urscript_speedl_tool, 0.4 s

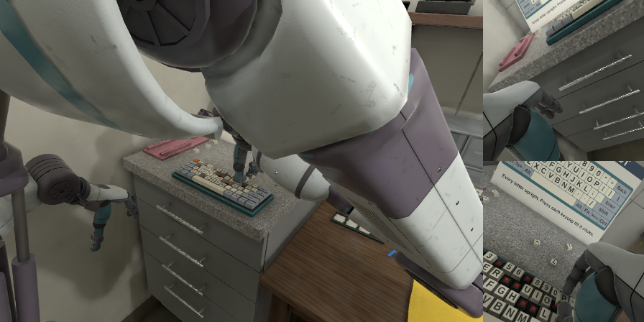R 43 414 673, -7 100 -6, 61 8 79, 3, tips 24 40 133, 27 73 135, 8 54 90. L -314 550 603, -1 100 2, -36 2 -93, 119, tips 22 14 152, 30 -130 154, 6 -130 154. Base. Camera 1332, 3 47 88, 100 -7 0

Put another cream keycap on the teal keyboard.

speedl(in_tool([0.001, -0.005, 0.001, 0.00, 0.00, 0.05]), a=5) # right
rq_move(251) # right
set_thumb([0.000, 0.000, 0.000]) # right
set_index([0.000, 0.000, 0.000]) # right
set_middle([0.000, 0.000, 0.000]) # right
speedl(in_tool([0.000, 0.000, 0.000, 0.00, 0.00, 0.00]), a=5) # left
rq_move(0) # left
set_thumb([0.000, 0.000, 0.000]) # left
set_index([0.000, 0.000, 0.000]) # left
set_middle([0.000, 0.000, 0.000]) # left
set_base([0.000, 0.000, 0.000])
